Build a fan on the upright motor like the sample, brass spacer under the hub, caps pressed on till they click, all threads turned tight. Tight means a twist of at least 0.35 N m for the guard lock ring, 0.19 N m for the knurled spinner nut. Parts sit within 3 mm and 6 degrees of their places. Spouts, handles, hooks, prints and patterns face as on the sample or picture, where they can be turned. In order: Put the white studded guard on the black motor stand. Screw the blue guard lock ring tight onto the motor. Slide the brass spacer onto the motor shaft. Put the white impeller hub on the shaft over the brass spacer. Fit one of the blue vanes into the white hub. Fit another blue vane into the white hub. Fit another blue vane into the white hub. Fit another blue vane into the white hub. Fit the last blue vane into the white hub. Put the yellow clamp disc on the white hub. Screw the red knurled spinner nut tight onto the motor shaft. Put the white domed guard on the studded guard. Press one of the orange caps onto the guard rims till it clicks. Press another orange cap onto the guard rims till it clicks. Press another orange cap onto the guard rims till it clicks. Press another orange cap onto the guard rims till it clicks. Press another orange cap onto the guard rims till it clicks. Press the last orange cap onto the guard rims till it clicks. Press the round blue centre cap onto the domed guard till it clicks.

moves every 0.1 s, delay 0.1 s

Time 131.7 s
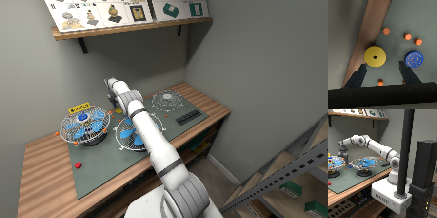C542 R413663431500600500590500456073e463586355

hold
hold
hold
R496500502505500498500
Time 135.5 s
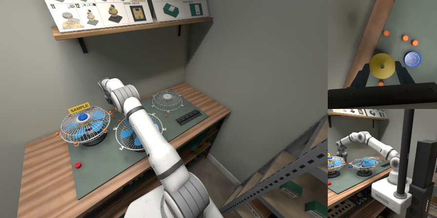C542 R413657429508598516590500456057e461576350

R531457461
R531458460499501499500
R531459461
R532460460499501500500
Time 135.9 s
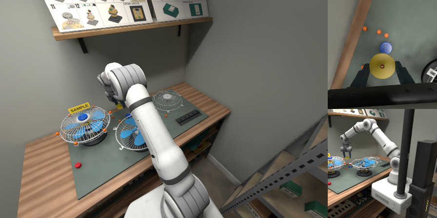C542 R426640413508598516589500455057e471550336

R534465458499502500500
R537473455
R538484452
R539493450499501499500
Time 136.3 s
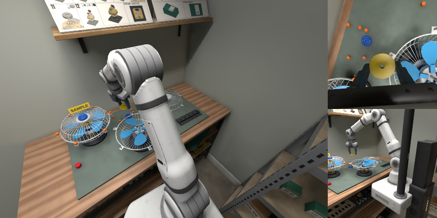C542 R441626395508598516588500453057e485531319

R540497450499502499500
R540500451
R536502455500501500500
R530505463500501500500
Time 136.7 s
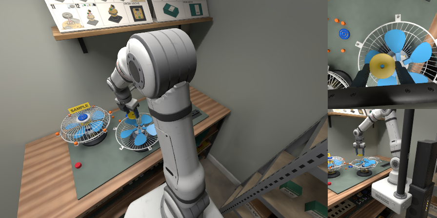C542 R458625374509598515588500452057e498521302

R519511477
R508514491
R502510498
hold
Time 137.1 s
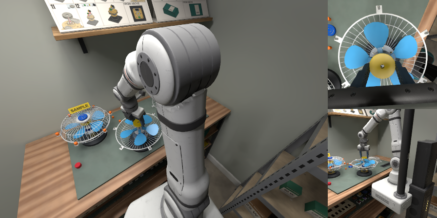C542 R464630365509598515587500451057e504518294

hold
hold
hold
hold
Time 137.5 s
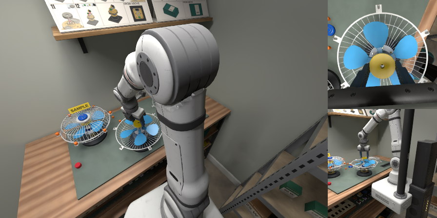C542 R465630365509598515587500451057e504518294

R499504500
R498508501
R499513501
R500515500
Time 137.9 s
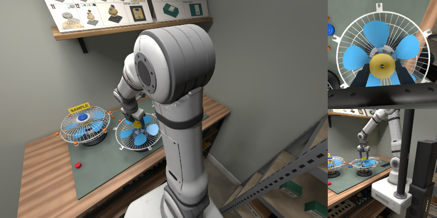C542 R464632365509598515587500451057e503519295

R500514500
R500512500
R500507500
hold
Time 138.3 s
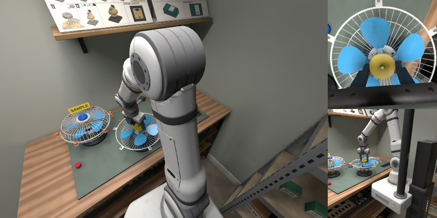C542 R464638365509598515587499451057e500520299

hold
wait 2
R500500500500500500510
R500500500500500500509
hold
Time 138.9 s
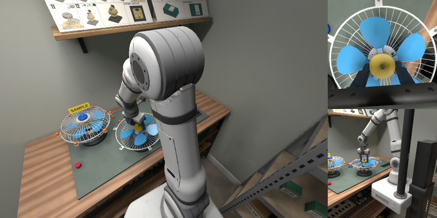C542 R464638365509598515587500451057e500520299

hold
hold
hold
R500492500
R498484499500501500477
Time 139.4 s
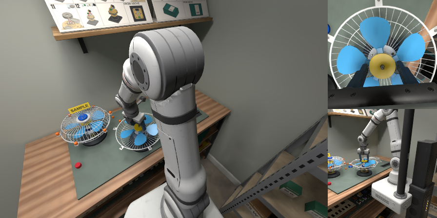C542 R464638365509598515587500451066e500520299

R488480494500502500500
R474481487500503500500
R458487479500505500500
R447494473500506500500
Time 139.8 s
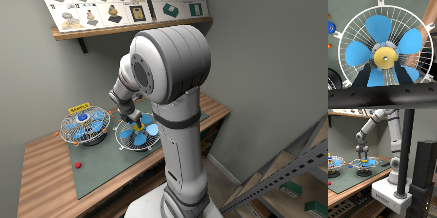C542 R459631363509598515586500449049e501519295

R442499470499507500500
R442501470499507500500
R442501470500507501500
R441501470500507501500
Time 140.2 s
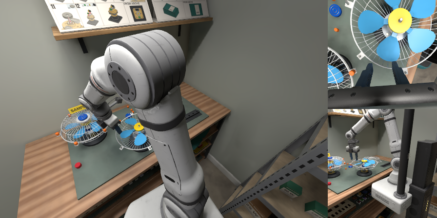C542 R435629351511598514580499441043e491521295

R441501470499507501500
R441501470499507500500
R441500470500507500500
R441501470500507501500
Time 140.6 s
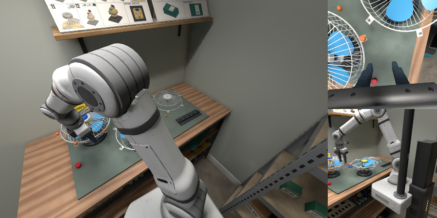C542 R410630338512598513574499433043e476526295

R443506470500507501500
R447515473500507501500
R461534480
R478551489499502500500
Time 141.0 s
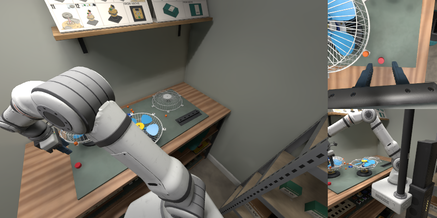C542 R386632325513598512566500425043e459536293

R493556497
R499550501500501501500
R502537502
R503524502
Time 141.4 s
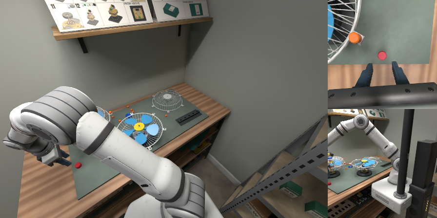C542 R380654322514598511565499424043e448546295

R502512501
hold
hold
hold
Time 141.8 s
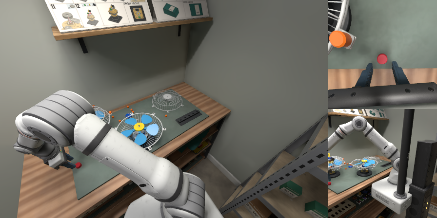C542 R381661323513598511565500424043e446548296

R501507501
R503516502
R504521503
R503521503
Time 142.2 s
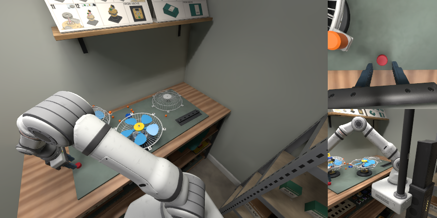C542 R381664323513598511565500424043e445549296

R502516502
R501512501
R501506500
hold
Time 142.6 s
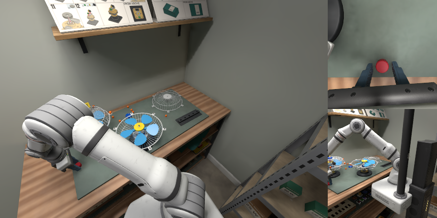C542 R382671324513598511565500424043e442552298

hold
R500499500500500500460
R500499500500500500460
R500499500500500500460
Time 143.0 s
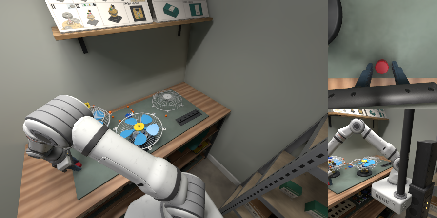C542 R382672324513598511565500424043e442553298

R500500500500500500460
hold
hold
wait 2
R499491499
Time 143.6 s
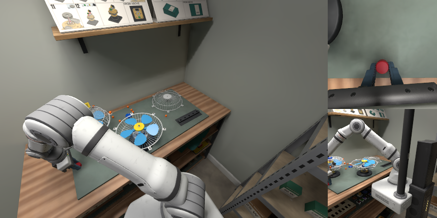C542 R382672324513598511565500424027e442553298

R499480498500499500500
R507467499500496500500
R519459501500493500500
R532455504500490500500
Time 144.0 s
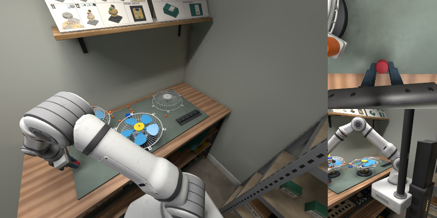C542 R383664324513598511566500425027e446548296

R542456506500487499500
R546457507500486499500
R547457507500486499500
R547456508500486499500
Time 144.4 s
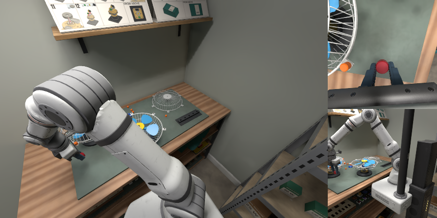C542 R399645326510599514579500438027e464532294

R547457508500485499500
R548459509500485499500
R549462513500484499500
R550473522500482499500
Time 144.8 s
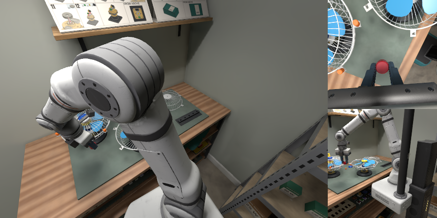C542 R419627329507599515590500457027e488521288

R550486532500481500500
R548499540500481500500
R546506543501481499500
R544509545501480499500
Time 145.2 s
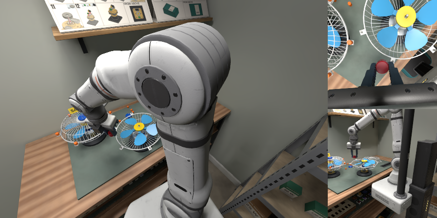C542 R440620342503599516598500483027e505517285

R543510544501481499500
R539511540501483499500
R533513533501486500500
R520515521501491500500
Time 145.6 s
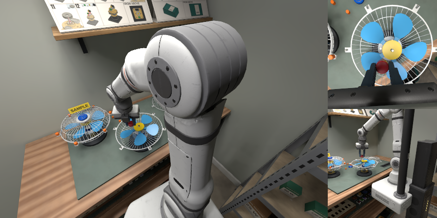C542 R459624359499599517599500510027e508517287

R509516510
R502511503500499499500
hold
hold
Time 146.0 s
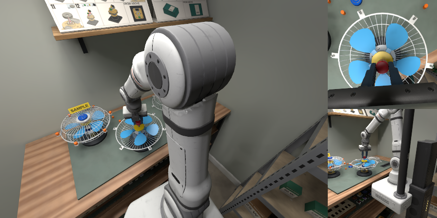C542 R464630365498598517598499518027e507517291

hold
R500503500
R500507500
R500511500
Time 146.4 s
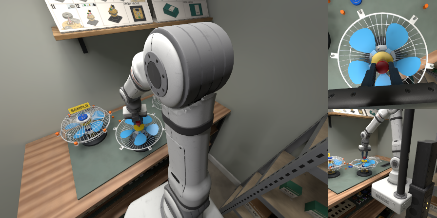C542 R464630365498598517598499518027e507518292

R499512501
R500508500
R500503500
hold
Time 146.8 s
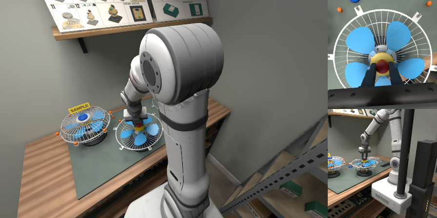C542 R464635365497598517598499518027e505518294

hold
R500500500
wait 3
R500500500500500500512
hold
hold
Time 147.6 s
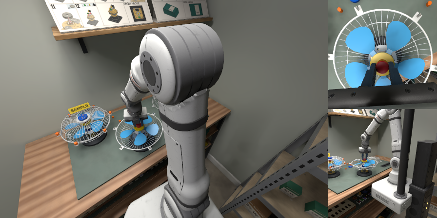C542 R464635365498598517598499518027e505518294

hold
hold
hold
R500500500498499500500
R500500500493496499500
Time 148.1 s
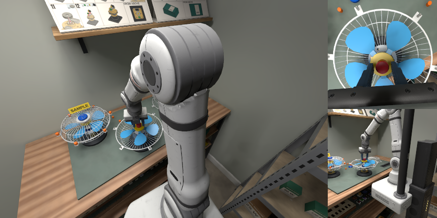C542 R464635365498598517598499518039e505518294

R500500501490493498500
R500500501489493498500
R501500500491495498500
R501500500495497499500
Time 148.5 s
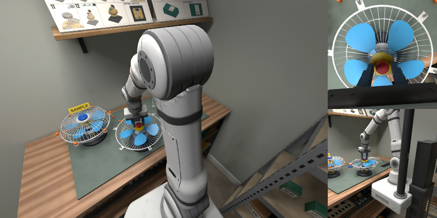C542 R464635365499600505596500526039e503519299

R500500500
hold
R500500500500500500461
hold
hold
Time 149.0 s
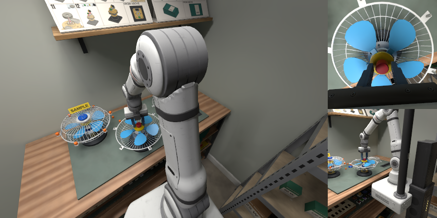C542 R464635365500600500596500529039e502520301

hold
hold
hold
hold
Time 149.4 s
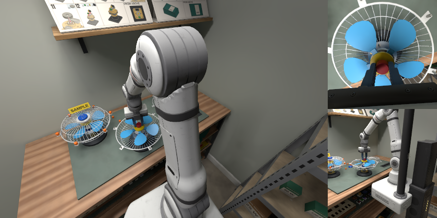C542 R464635365500600500596500529027e502520301

hold
R501500500500525499500
R501500500500550499500
R501500500500560500500
R501500500500561500500
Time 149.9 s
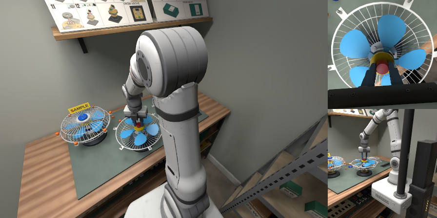C542 R464635365500600500598500483027e502520301

R501500500500561500500
R500500500500560500500
R500500500500560500500
R500500500500561500500
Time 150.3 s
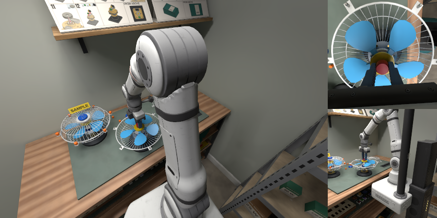C542 R464635365500600500548500412027e502520301

R500500500500561500500
R500500500500561500500
R500500500500561500500
R500500500500560501500
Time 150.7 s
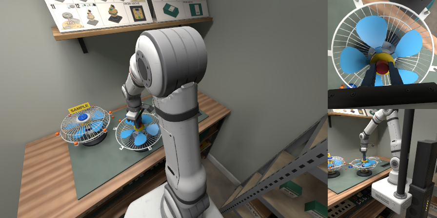C542 R464635365500600500461500408027e502520301

R500500500500560501500
R500500500500561500500
R500500501500561500500
R500500501500561500500
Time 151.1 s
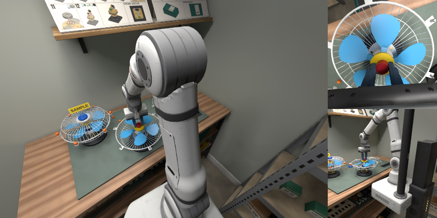C542 R464635365500600500404500473027e502520301

R500500501500561500500
R501500501500561501500
R501500501501560501500
R501500501500560500500
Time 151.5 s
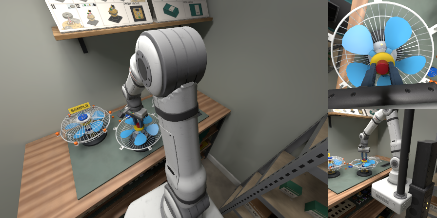C542 R464635365500600500419500558027e502520302

R501500501500561500500
R501500500501561500500
R501500500501561500500
R501500500500561500500
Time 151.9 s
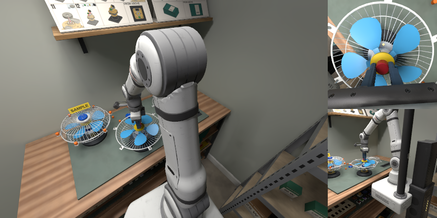C542 R464635365500600500495500600027e502520301

R501500500500561500500
R501500500501556500510
R501500500500535500508
R501500500500513500500
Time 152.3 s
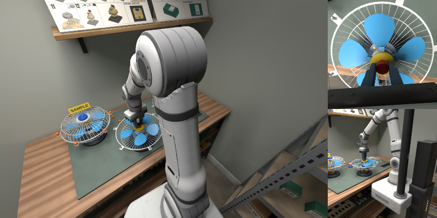C542 R464635365500600500570500571027e502520301

hold
R500499500501496499500
R500499500501475500500
R500500500500453500500
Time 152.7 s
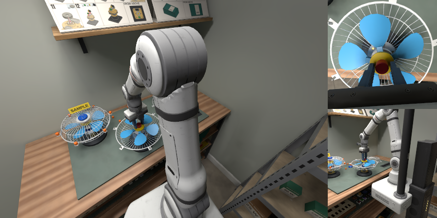C542 R464635365500600500569500572035e502520301

R500500500500442500500
R499500500500439500500
R500500500500439500500
R500500500500439500500
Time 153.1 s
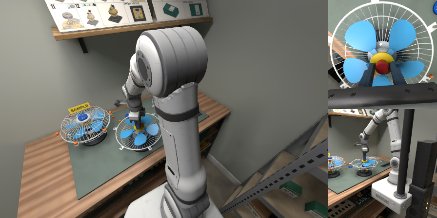C542 R464635365500600500491500600035e502520301

R500500500500440500500
R500500500500440500500
R500499500500439500500
R500499500500439500500
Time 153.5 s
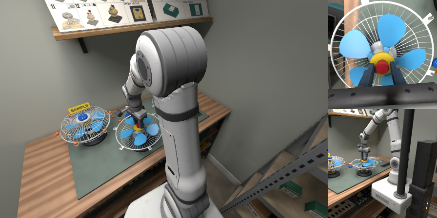C542 R464635365500600500417500556035e502520301

R500500500500439500500
R500500500500440500500
R500500500500440500500
R501500500501439500500
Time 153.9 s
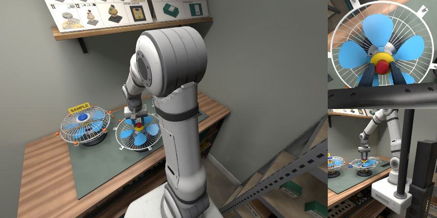C542 R464635365500600500405499470035e502520301

R501500500501439500500
R500500500500439499500
R500500500500440499500
R500500500500440500500
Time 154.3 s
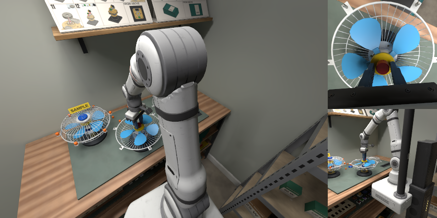C542 R464635365500600500465500406035e502520301

R500499499500439500500
R500499500500439500500
R500500500500439500500
R500500500500440500500
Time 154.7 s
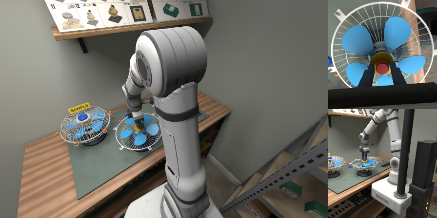C542 R464635365500600500551500414035e502520301

R500500500500440500500
R500500500500439500500
R500500500500439500500
R500500500500444500465
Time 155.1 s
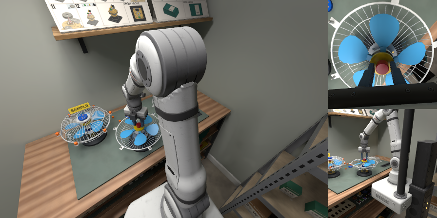C542 R464635365500600500599500486035e502520301

R500500500500464500500
hold
hold
hold
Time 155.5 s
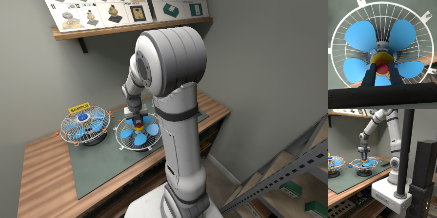C542 R464635365500600500596500529027e502520302

hold
R501500500500525500500
R501500500500550500500
R501500500500560500500
R501500500500560500500
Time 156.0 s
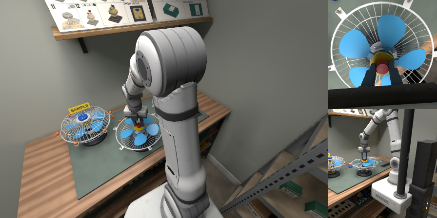C542 R464635365500600500598500482027e502520301

R500500500500560500500
R500500500500561500500
R500500500500561500500
R500500500500561500500
